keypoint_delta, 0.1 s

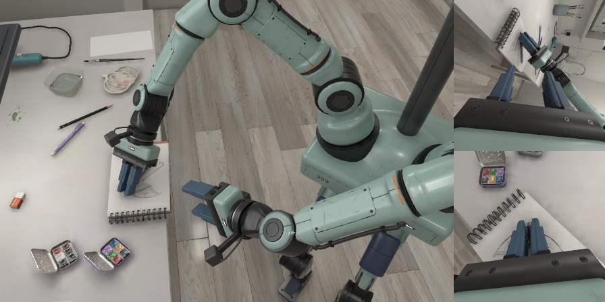R -244 811 534, -31 76 -57, -88 0 48, 12. L -64 684 425, -70 43 57, -29 -90 33, 49. Camera 846, 0 78 62, 100 0 0

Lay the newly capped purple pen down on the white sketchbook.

R500500500513500493488500507 L500500500500500500500500500
